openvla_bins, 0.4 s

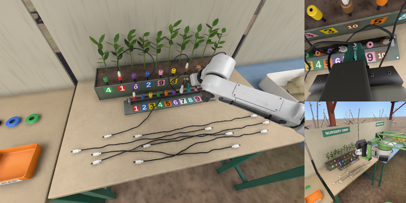R 200 -86 649, -12 10 99, 98 -15 13, 11. Base. Head -12 50. Camera 536, 0 -64 -77

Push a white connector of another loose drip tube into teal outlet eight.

128 131 131 132 128 128 1 128 128 128 128 128
